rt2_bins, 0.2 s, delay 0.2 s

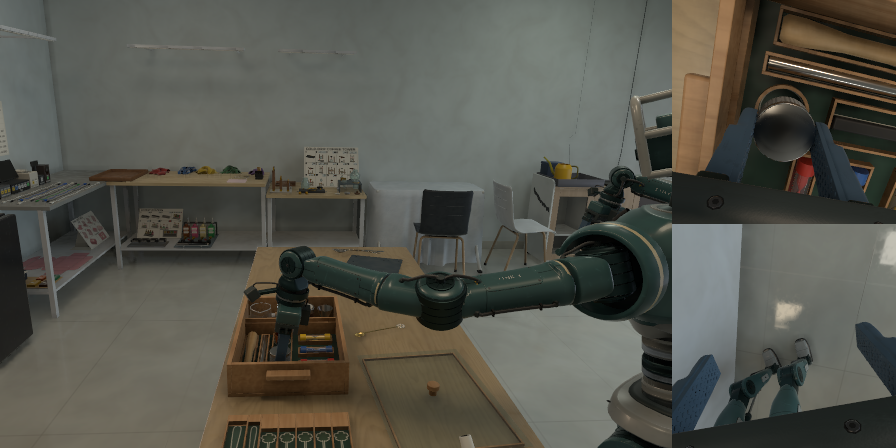R 372 -376 1164, 21 11 -97, -19 -97 -15, 110. L 483 663 1041, 10 14 -98, 86 -51 1, 43. Base. Camera -350 1115 1577, 79 -56 -25, -57 -82 2

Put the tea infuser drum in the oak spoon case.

0 128 128 128 128 128 128 0 128 128 125 128 128 128 174 128 128 128
